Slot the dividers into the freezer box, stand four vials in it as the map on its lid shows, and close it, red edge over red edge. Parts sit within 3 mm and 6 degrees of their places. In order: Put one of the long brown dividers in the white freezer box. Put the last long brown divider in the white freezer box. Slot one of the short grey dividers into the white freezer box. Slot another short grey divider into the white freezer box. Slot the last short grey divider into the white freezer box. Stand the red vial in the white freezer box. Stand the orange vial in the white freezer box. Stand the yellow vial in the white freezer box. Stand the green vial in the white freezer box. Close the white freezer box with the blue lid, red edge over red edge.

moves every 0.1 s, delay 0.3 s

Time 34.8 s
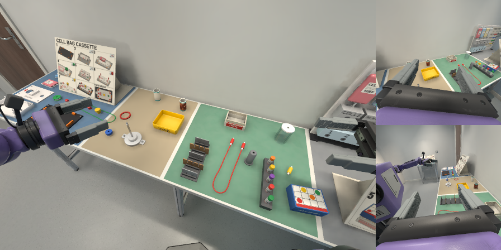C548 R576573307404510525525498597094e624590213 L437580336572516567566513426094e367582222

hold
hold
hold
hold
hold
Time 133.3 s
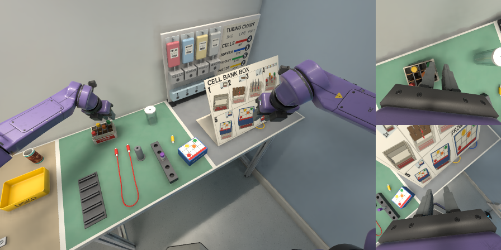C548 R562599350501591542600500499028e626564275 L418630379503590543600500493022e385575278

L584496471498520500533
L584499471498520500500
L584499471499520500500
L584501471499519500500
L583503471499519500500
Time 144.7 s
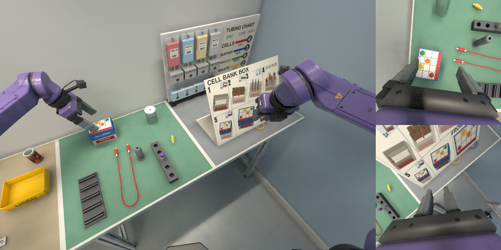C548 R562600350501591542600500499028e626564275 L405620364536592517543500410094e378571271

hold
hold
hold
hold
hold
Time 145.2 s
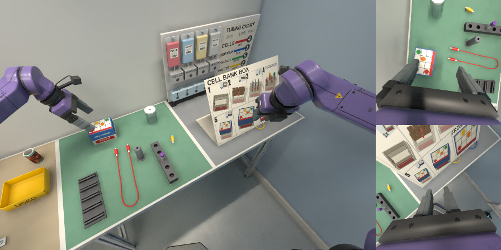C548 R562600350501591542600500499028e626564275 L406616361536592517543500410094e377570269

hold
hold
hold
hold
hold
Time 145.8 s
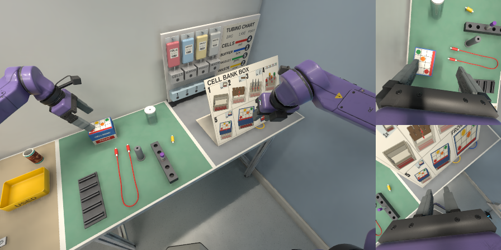C548 R562600350501591542600500499028e626564275 L406616361536592517543500410094e377570269

hold
hold
hold
hold
hold
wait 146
done
